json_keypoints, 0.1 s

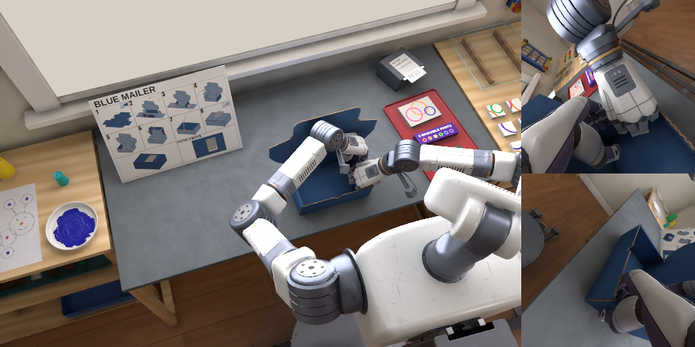R 441 -103 29, 24 -15 -96, -1 99 -16, 3, tips 16 36 124, 24 53 122, 2 55 121, -13 59 120, -27 63 109. L 501 -68 86, 3 0 -100, -6 100 0, 34, tips 15 -21 124, 21 -70 125, 4 -69 123, -12 -73 121, -27 -76 109. Base. Camera -97 369 1349, 44 -11 -89, -24 -97 0
{"right": {"points": [413.1, -85.6, 144.0, 441.6, -114.9, 30.6, 441.3, -92.0, 27.0], "thumb": [15.6, 35.9, 123.9], "index": [24.2, 53.4, 122.3], "middle": [2.3, 54.6, 120.8], "ring": [-12.5, 58.9, 119.6], "little": [-27.4, 63.4, 108.7]}, "left": {"points": [497.9, -68.0, 206.1, 499.7, -41.5, 86.0, 503.0, -95.1, 86.2], "thumb": [15.0, -20.9, 124.4], "index": [20.8, -70.2, 124.6], "middle": [3.9, -69.1, 123.3], "ring": [-12.3, -73.2, 121.4], "little": [-27.3, -75.9, 109.0]}, "base": [0.0, 0.0, 0.000]}

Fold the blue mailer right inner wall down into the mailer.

{"right": {"points": [413.9, -85.1, 131.2, 441.4, -113.4, 17.4, 441.1, -93.7, 14.2], "thumb": [19.2, 72.6, 104.8], "index": [20.6, 40.3, 116.4], "middle": [4.5, 44.2, 115.3], "ring": [-12.4, 59.3, 119.7], "little": [-27.5, 63.8, 108.7]}, "left": {"points": [499.5, -69.1, 192.1, 499.5, -37.6, 72.6, 503.1, -96.3, 71.6], "thumb": [14.5, -20.2, 124.4], "index": [20.8, -75.2, 125.6], "middle": [3.9, -76.1, 126.3], "ring": [-12.4, -73.3, 121.5], "little": [-27.4, -75.7, 109.0]}}
